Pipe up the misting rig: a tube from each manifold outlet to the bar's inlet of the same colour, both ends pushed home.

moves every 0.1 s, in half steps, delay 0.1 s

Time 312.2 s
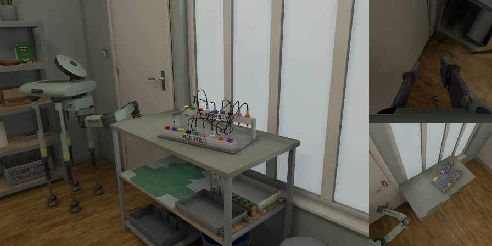C516 R407687824528595489462501407045e363633744

R500540500e500540500
R500534500e498536500
R500526500e498532500
R500518498e498522500
Re500512500
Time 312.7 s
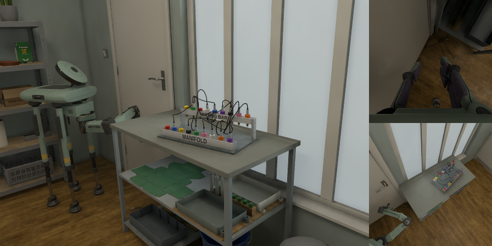C516 R407695824528595489462501407045e363643745

hold
R500502502
hold
hold
R500504498500502500481
R506524491502508500500
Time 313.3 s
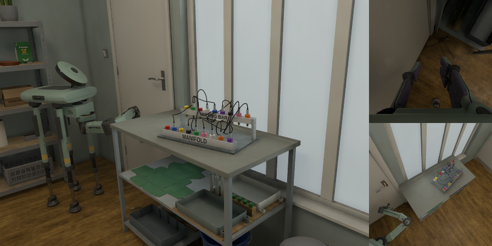C516 R407696824528595489462501407045e363644745

R514548483503516503500
R523578473505526503500
R531598466507534504500e496550491
R531606464507536504500
R533608465507538504500
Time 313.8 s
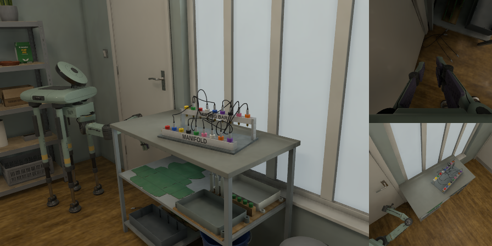C516 R413714818523597488443503418026e362653743

R533612467507540504500
R532610469507538504500
R530608470507536504500e497558503
R532612471507534504500
R533608475508532502500
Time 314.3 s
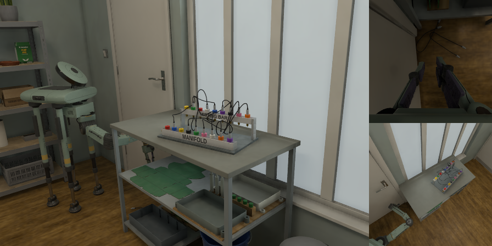C516 R421743809514598488419505442026e362670742

R532612477506530501500
R532610479506528501500
R531612481506526501500e504558526
R533612483506524501500
R535610484504522501500
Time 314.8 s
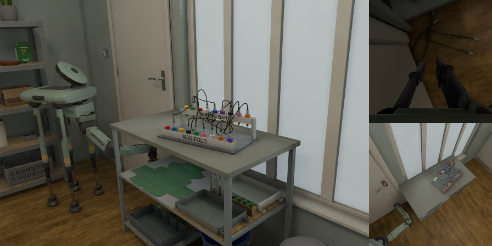C516 R430776803508599491405504468026e362690749

R532610485504520501500
R531604489504520501500
R527588492504518501500e510540544
R520562495502512499500
R516538496502508499500
